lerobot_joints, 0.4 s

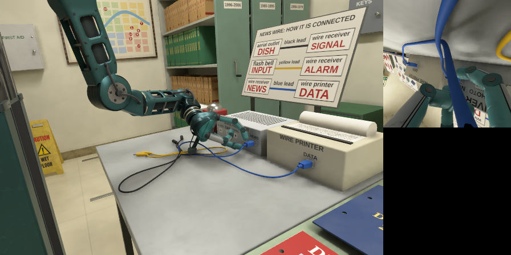R joints -17 4 79 -57 -104 8, 464 -99 49, 60 -65 -45, 79 57 22, 34, tips 0 29 106, 22 13 153, -18 11 153. Torso joints 738. Base. Camera 40 -635 298, 43 86 -27, 88 -47 -8
{"j1.pos": -17.1, "j2.pos": 3.9, "j3.pos": 79.4, "j4.pos": -57.4, "j5.pos": -103.8, "j6.pos": 8.2, "grip.pos": 23, "thumb_x.pos": 0.0, "thumb_y.pos": 29.2, "thumb_z.pos": 106.3, "index_x.pos": 21.9, "index_y.pos": 12.6, "index_z.pos": 152.8, "middle_x.pos": -18.5, "middle_y.pos": 10.7, "middle_z.pos": 152.6, "t1.pos": 738.5, "forward.pos": 0.0, "left.pos": 0.0, "turn_left.pos": 0.0}

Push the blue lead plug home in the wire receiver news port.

{"j1.pos": -13.0, "j2.pos": 2.6, "j3.pos": 84.9, "j4.pos": -48.7, "j5.pos": -102.4, "j6.pos": 10.5, "grip.pos": 23, "thumb_x.pos": 0.0, "thumb_y.pos": 29.7, "thumb_z.pos": 105.5, "index_x.pos": 21.6, "index_y.pos": 12.3, "index_z.pos": 152.8, "middle_x.pos": -18.2, "middle_y.pos": 10.2, "middle_z.pos": 151.8, "t1.pos": 738.5, "forward.pos": 0.1, "left.pos": 0.0, "turn_left.pos": 0.0}
